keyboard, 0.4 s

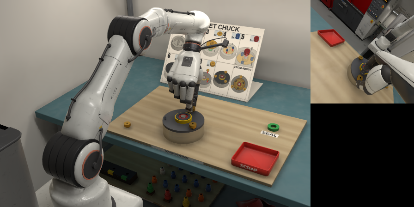R 91 686 1202, -1 100 1, -37 0 -93, 8, tips 22 46 176, 22 87 177, 9 63 92, -14 59 82, -31 59 74. Base. Camera 776, -3 49 87, 100 6 0

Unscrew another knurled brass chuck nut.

> a1 r1 s1 q30 x8 middle 0 1 -1 ring 0 2 0 little 0 0 -1
